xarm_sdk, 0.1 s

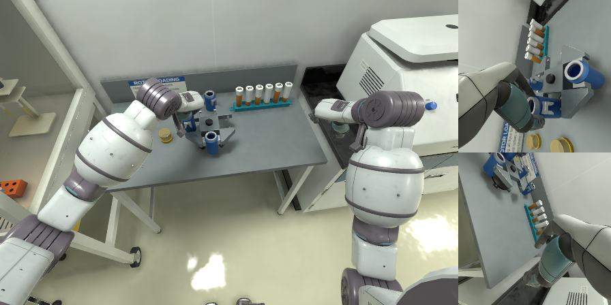R 591 -362 966, 27 -33 -90, 77 64 0, 40, tips 22 17 153, 22 99 154, 9 54 93. L 718 117 919, 35 29 -89, -66 75 -1, 28, tips 22 -24 153, 22 -89 155, 9 -56 79. Base. Camera 143 -5 1500, 56 -4 -83, -6 -100 0
right.set_servo_cartesian([590.8, -361.5, 966.1, 179.8, 25.3, 129.3])
right.set_gripper_position(285)
right.move_thumb(21.9, 16.6, 153.3)
right.move_index(21.6, 99.4, 154.5)
right.move_middle(8.8, 54.5, 93.0)
left.set_servo_cartesian([718.5, 117.4, 918.8, -179.1, 27.3, -138.2])
left.set_gripper_position(200)
left.move_thumb(22.1, -23.8, 153.2)
left.move_index(22.1, -88.8, 154.5)
left.move_middle(8.9, -55.6, 78.5)
base.move(0.0, 0.0, 0.0)

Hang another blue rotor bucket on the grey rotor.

right.set_servo_cartesian([590.5, -361.6, 966.2, 179.8, 25.3, 129.3])
right.set_gripper_position(286)
right.move_thumb(21.7, 16.1, 152.5)
right.move_index(21.6, 99.6, 154.5)
right.move_middle(8.3, 54.5, 92.9)
left.set_servo_cartesian([718.5, 117.4, 895.8, -179.0, 27.4, -138.2])
left.set_gripper_position(89)
left.move_thumb(24.2, -48.0, 148.2)
left.move_index(25.4, -66.3, 149.3)
left.move_middle(8.9, -55.6, 78.4)
base.move(-0.1, -0.1, 0.0)
